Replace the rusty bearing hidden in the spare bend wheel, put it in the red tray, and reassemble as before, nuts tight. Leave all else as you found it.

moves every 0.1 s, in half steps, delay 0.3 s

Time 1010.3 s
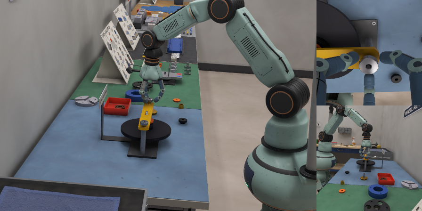C521 R502660696500600500548500587037t500473646i523513646m477513646e563554650

R500500500500390498500
R500500500500390500500
R500500500500390500500
R500500500502388500500
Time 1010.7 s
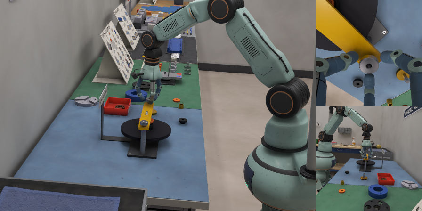C521 R502660696500600500468500595039t500472647i524514647m476514647e563554650

R500500500502388500500
R500500500500390500500
R500500500500390500500
R500500500502390500500
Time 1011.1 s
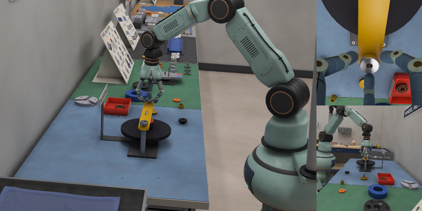C521 R502660696500600500408500540040t500472646i524514647m476514647e563554650

R500500500502388500500
R500500500500388498500
R500500500500390498500
R500500500502390500500t500504500i495497500m504498500
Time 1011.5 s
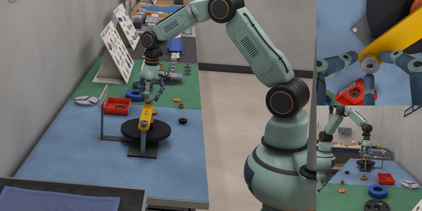C521 R502660696500600500409500459040t500472646i524514647m476514647e563554650

R500500500502390500500
R500500500500390500500t500504500i495497500m504498500
R500500500500390500500t500504501i496497500m504497500
R500500500502394500500t500504500m504498500
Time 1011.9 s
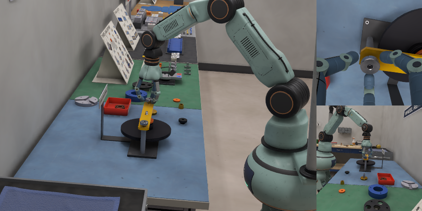C521 R502660696500600500469500405036t500474646i522513647m477513647e563554650

R500500500502418500500t500500499i498498499m502499499
R500500500500448500500t500503498i493496496m507497497
R500500500500476500500t500508496i487492493m512493493
Rt500511495i484490491m516491491
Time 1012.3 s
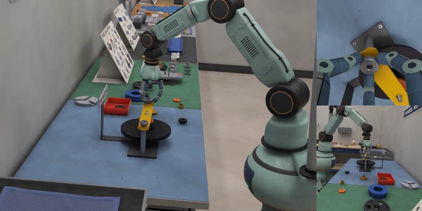C521 R502660696500600500545500411027t500479647i518511647m480511647e563554650

Rm516492492
hold
hold
hold
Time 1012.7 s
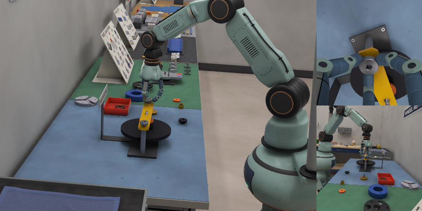C521 R502660696500600500559500419024t500480645i517510646m482509646e563554650

R500498502500546500500
R500498502498590500500
R500498502498608500500
R500498502500610500500
R500498502500608500500i483492492m514491493
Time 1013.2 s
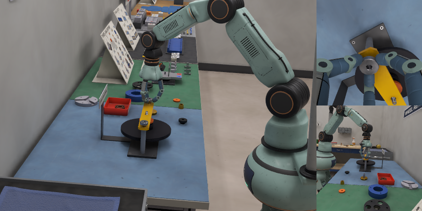C521 R502660696500600500539500408024t500480645i517509646m482510646e563554650

R500498502500608500500
R500498502500610500500
R500500502500610502500
R500500502500610502500i482493491m513490493
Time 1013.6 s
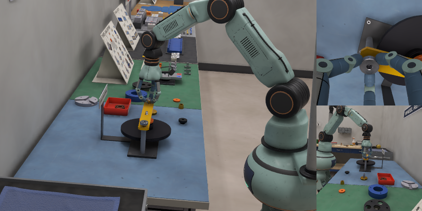C521 R502660696500600500461500408024t500480645i518509646m483511646e563554650

R500498502498608500500
R500498502498608500500
R500500502500610500500
R500500502500610500500
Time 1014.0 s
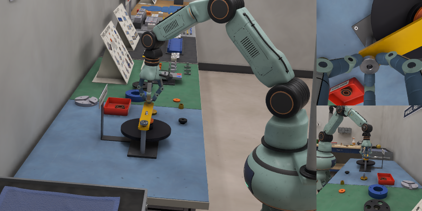C521 R502660696500600500406500465024t500480645i518510646m483510646e563554650

R500498502500610500500
R500498502500610500500
R500500502500610500500
R500500502498610502500
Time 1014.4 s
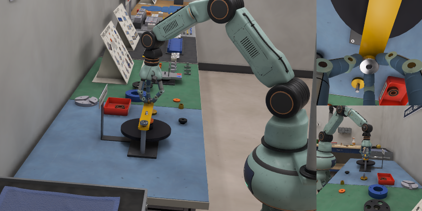C521 R502660696500600500410500544024t500480645i517510646m483510646e563554650

R500498502498608502500
R502498502500610500500
R500500502500608500500
R500500500500608500500
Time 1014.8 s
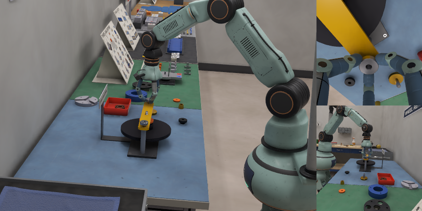C521 R502660696500600500471500596024t500479645i517509646m482509646e563555650

R502498500500610500500
R500500500500608500500
R500500500498608500500
R500498500498610500500
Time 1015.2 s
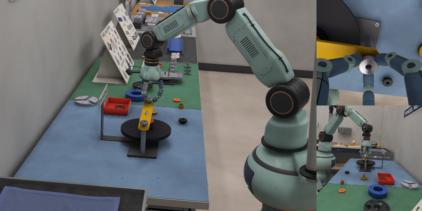C521 R502660696500600500550500587024t500479645i516509646m482509646e563555650

R500500500500610500500
R500500500500608500500
R500498500500596500500t500508497i488495494m511494494
R500500500500548500500t500503499i496498498m504498498
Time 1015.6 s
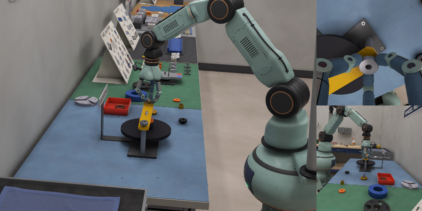C521 R502660696500600499597500523024t500479645i516510646m482509646e563555650

R498500500500488500500t500499500i501500500m499500500
R500498500502438500500t500497500i502501500m497501500
R500500500502404500500t500495500i504502500m497502500
R500500500500392500500m498502500
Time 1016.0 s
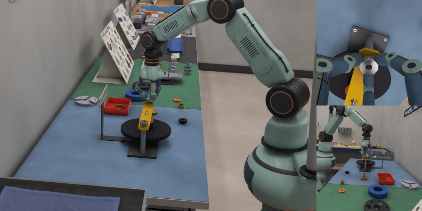C521 R502660696500600500597500474025t500479645i517510646m481510646e563555650

R500500500500388500500t500498500i505502500m498502500
R500500500500388500500t500499501m498502500
R500500500500388500500t500499501i503501500
R500500500500390500500t500498501m499502500
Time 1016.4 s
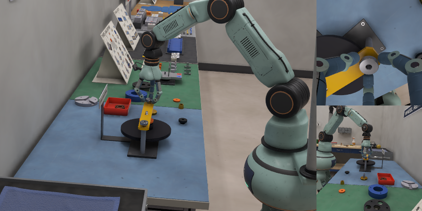C521 R502660696500600500591500542034t500474645i521512646m478511646e563554650

R500500500502388500500
R500500500502388500500
R500500500500388500500
R500500500500390498500
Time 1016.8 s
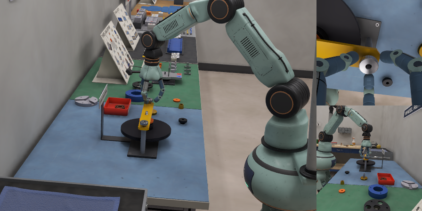C521 R502660696500600500530500595039t500473646i524514646m476513646e563554650

R500500500500390498500
R500500500500390500500
R500500500500390500500
R500500500502388500500
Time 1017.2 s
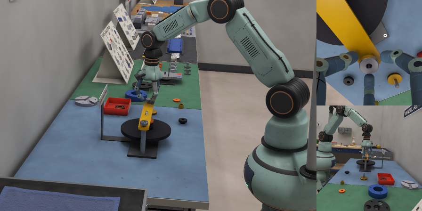C521 R502660696500600500449500586040t500472647i524514646m476514646e563554650

R500500500502390500500
R500500500500390500500
R500500500500390500500
R500500500502388500500
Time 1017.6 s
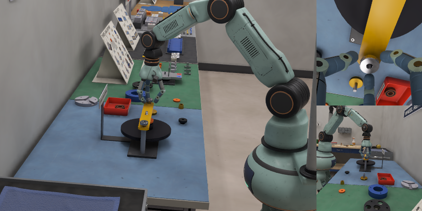C521 R502660696500600500402500520040t500472647i524514646m476514646e563554650

R500500500502388500500
R500500500500390500500
R500500500500390498500t500505500i496498500m504498500
R500500500502388500500
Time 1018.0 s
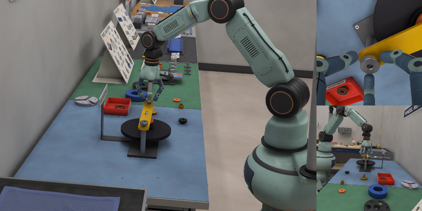C521 R502660696500600500419500441040t500472647i524514646m476514646e563554650

R500500500502388500500t500505500i496498500m504498500
R500500500502390500500t500505500i496498500m504498500
R500500500500394500500i496498500m504498500
R500500500500420500500t500502499i497499499m502499499
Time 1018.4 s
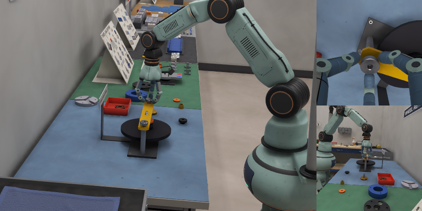C521 R502660696500600500489500401032t500477647i521512646m479512646e563554650

R500500500500450500500t500506497i492495496m508496496
R500500500500476500500t500510495i487492493m514493493
Rt500508497i490493495m512495495
hold
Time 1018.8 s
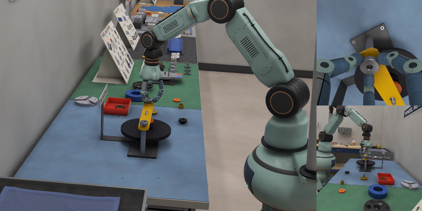C521 R502660696500600500553500415027t500479646i518511647m480511647e563554650

hold
Rt500508497m512495495
R500500500500508500500i490493495m513495495
R500500500500544500500t500508496m513495494
R500500500500584500500
R502500500500604500500t500509496i487493494m513493494
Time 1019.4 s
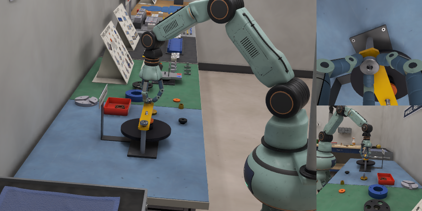C521 R502660696500600500559500419025t500481646i517511646m481510646e563555650

R502500500500608500500t500510496i485494493m514491493
R500500500498610500500t500511495i484494492
R500498500498608500500m514490492
R500498500500608500500
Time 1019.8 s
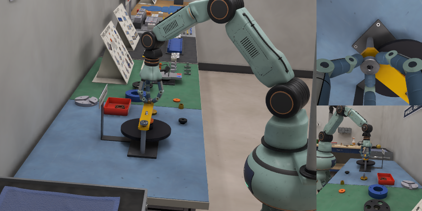C521 R502660696500600500510500401025t500481646i519508646m482512646e563554650

R498500500500608500500
R498500500500610500500i483495492
R498498500498610502500
R498500500498608502500
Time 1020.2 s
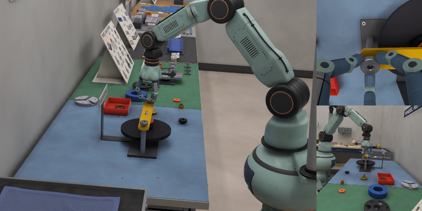C521 R502660696500600500435500424024t500481646i519508646m482511646e563555650

R498500502500610500500
R498498502500608500500i483496492
R498500502500608502500
R498500502500608502500
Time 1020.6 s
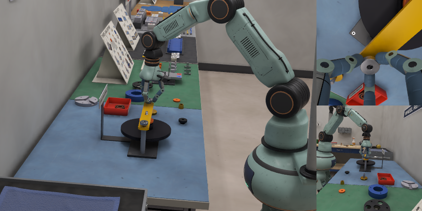C521 R502660696500600500400500496024t500481646i519508646m482511645e563554650

R498498502498608500500
R499500504498608500500
R499500504500610500500i483497492m513490493
R501498504500610500500
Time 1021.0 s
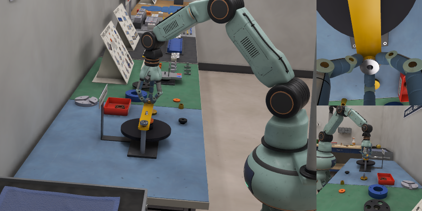C521 R502660695500600500428500569024t500481646i519509646m482511645e563554650

R501500504500608502500
R501500504500610502500
R502498502500610500500
R502500502500608500500
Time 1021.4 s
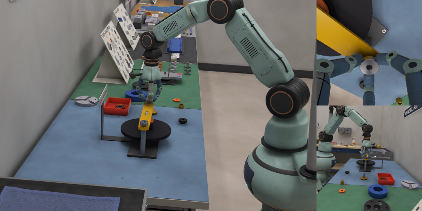C521 R502660695500600499501501600024t500481646i518510646m482510646e562555650

R502500502500606500500i484495493m515492493
R502498502500608500500
R502500502500610500500
R502500502500608500500
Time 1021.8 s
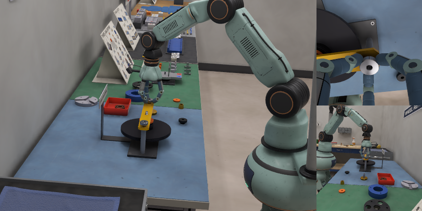C521 R502660696500600500574500568024t500481646i517510645m481509646e563555650

R502500502500598500500t500508496i489496495m512494494
R502500500500548500500t500503499i496499499m504498499
R502500500500490500500t500499500i501501500m499500500
R502500500500440500500t500497500i503502500m497501500
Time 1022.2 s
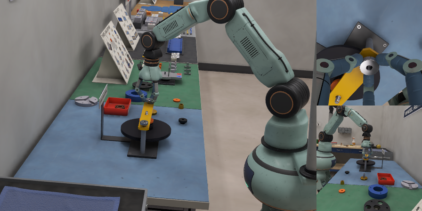C521 R502660696500600500600500494024t500481646i517510646m481510646e563555650

R500500500500410500500t500495500i504503500m496503500
R500500500500398500500t500494500i505503500m496504500
R500500500502396500500m498503500
R500500500502394500500
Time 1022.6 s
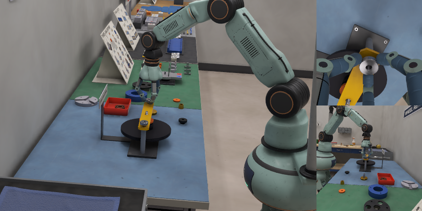C521 R502660696500600500600500491029t500478646i518511646m479510646e563555650

R500500500500396500500i502501500
R500500500500396500500i501500501
R500500500500396500500i501500501
R500500500502396500500
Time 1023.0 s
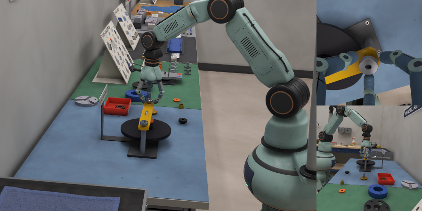C521 R502660696500600500577500564039t500472646i523514646m476514646e563554650

R500500500502396500500
R500500500500398498500
R500500500500396498500
R498500500500396500500
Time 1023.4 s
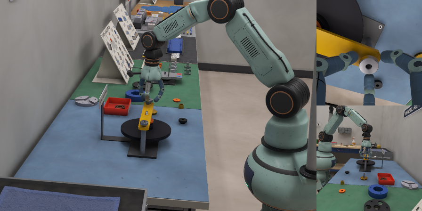C521 R502660696500600500509500600040t500472646i524514647m476514646e563554650

R500500500500396500500
R500500500502396500500
R500500500502396500500
R500500500500396500500
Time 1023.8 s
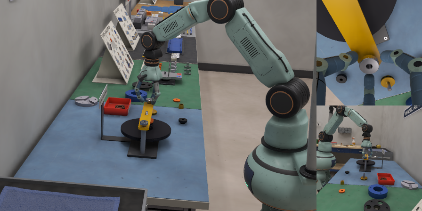C521 R502660696500600500437500578040t500472646i525514647m476514646e563555650

R500500500500396500500t500504501i495498500m504498501
R500500500500396500500
R500500500502396500500t500505500i495497500m504498500
R500500500502398500500t500506500i495497500m505497500
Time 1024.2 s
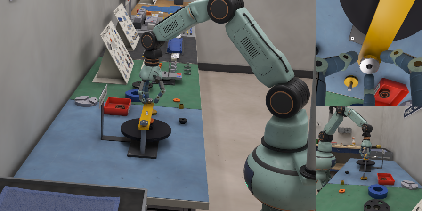C521 R502660696500600500401500511040t500472646i525514647m476514646e563555650

R500500500502400498500t500505498i495497498m506497498
R500500500500424498500t500507497i490494495m510494495
R500500500500450500500t500511494i485490491m515492491
R500498500500476500500t500509496i487491493m513494493
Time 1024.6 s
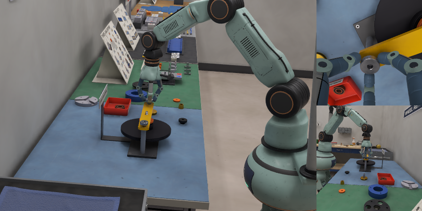C521 R502660696500600500422500438029t500478647i519512647m480511647e563554650

Rt500506497i490492494m511496495
Ri491492495m511497496
hold
hold
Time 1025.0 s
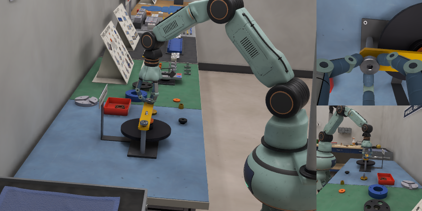C521 R502661696500600500453500412025t500480646i518512646m482509646e562555650

hold
R502498502
R502496502
Rt500507497i490491494m512496494
Rt500508496i488490493m514495493
Rt500510496i486489492m515494492
Ri485489492m516494492
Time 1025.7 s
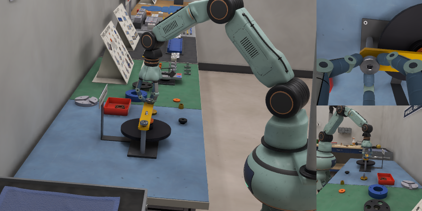C521 R502660696500600500453500412025t500480645i518511646m482510646e563555650

R502496502500524500500t500516493i478485486m523490487
R502496502500568500500t500519490i474483482m527487483
R502496500500600500500i473483481m527486482
R502496500500610500500t500519490i472484481
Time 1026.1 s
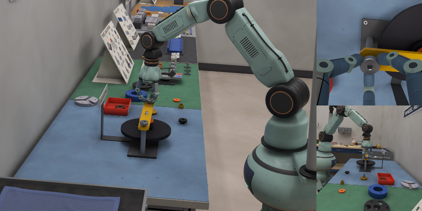C521 R502661696500600500453500412025t500480645i518511646m482510646e563555650

R500496500500612502500i470488481m523482483
R500496500500612502500m522481483
R500496500498612500500
R500498500498612500500i469490481m521481483
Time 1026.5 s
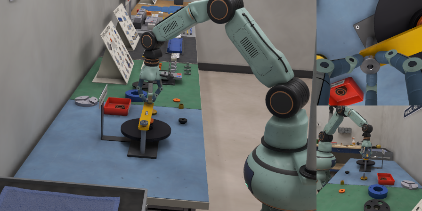C521 R502661696501600500410500457023t500482645i520507646m486513645e563555650

R500498500500612502500
R498496500500612502500
R498496502498612500500
R498498502498610500500i470489482m522481483
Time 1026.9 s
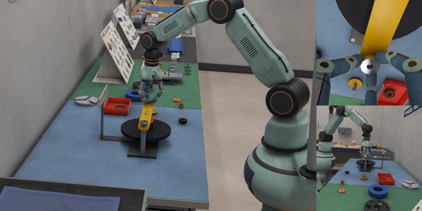C521 R502661696501600500408501538023t500481645i520508646m486512645e563555650

R500498502500598500500
R500498502502576502500
R500498502500562502500i473489483m524483483
R500496502500556500500
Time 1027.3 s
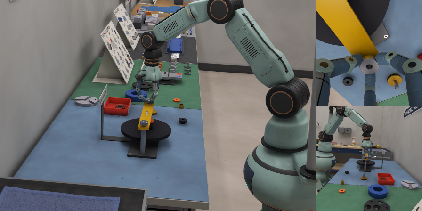C521 R502661696500600499466501594023t500480646i517509645m484510645e562555651

R500498502500554500500
R500498502500556500500
R502498502500556500500
R502498502500554500500t500521489i475487484
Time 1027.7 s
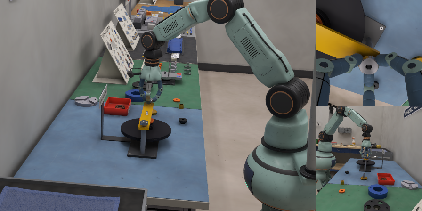C521 R502661696500600500517500599023t500480646i516510645m483509646e563555650

R500498502500554500500
R500498502500554500500
R500498502500554500500
R500498502500556500500
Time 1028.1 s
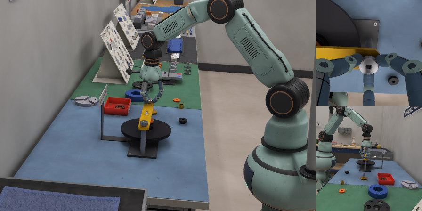C521 R502661696500600500555500583023t500480646i515511645m483509646e563555650

R500498502500556500500
R500498502502554500500
R500498502502556500500
R500498502500556500500
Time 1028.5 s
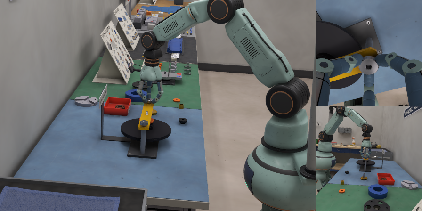C521 R502661696500600499584500554023t500480646i516510645m483510646e563555651

R500496502500546500500m523480482
R500498502500532500500
R500498502500524500500
R500500500500494500500i473492484m521477482
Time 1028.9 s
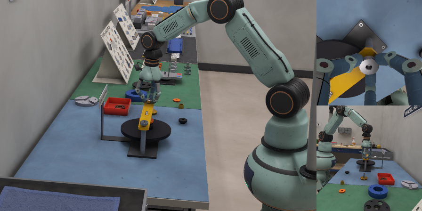C521 R502661696500600500599500516023t500480646i517508645m485512646e563555650

hold
Ri472493484m521476482
hold
hold
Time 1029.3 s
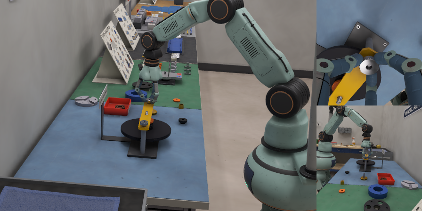C521 R502661696500600500600500503023t500480646i518507645m485513646e563555650

R500496500t500514493i482493491m517486489
R500494500t500503498i495499498m504496498
Rt500499500i501501500m499501500
Rt500497500i502502500m497501500
Rt500494500i505504500m494502500
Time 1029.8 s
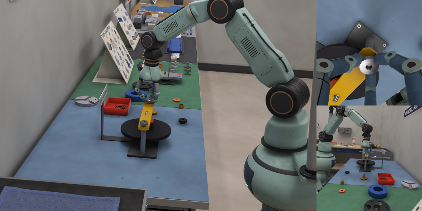C521 R502661696500600500600500507023t500480646i518507646m485512646e563555650

Rt500492500i507506500m492502500
Rt500494500i505505500m493501500
Rt500498501i503503501
R500502500t500500501
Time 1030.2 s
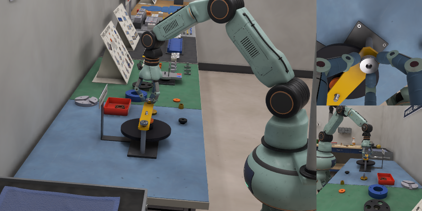C521 R502660696500600500600500506033t500475646i521510646m480514646e563554650

hold
R500502500
hold
hold
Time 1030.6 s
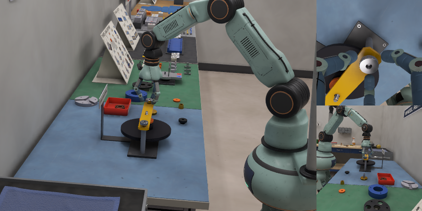C521 R502660696500600500600500506043t500471647i526515647m474515646e563554650

hold
R500486500
R502472500500498500500t500495500i504503500m496502501
R509464504500486500500
R519464510500468500500
R535478521500444500500m498501500
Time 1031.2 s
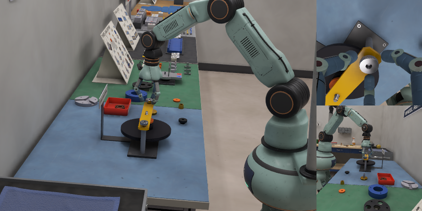C521 R502659696500600500600500506043t500471647i526515647m474515646e563554650

R552496531500424500500
R564516537502414500500
R569530542502412498500
R569538542502412498500
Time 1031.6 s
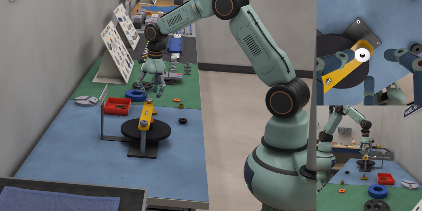C521 R506653698500600500595500530052t500466647i530517647m471517647e567551649

R569546540500410500500
R566552536500410500500
R563556535502410498500
R557556532502410498500
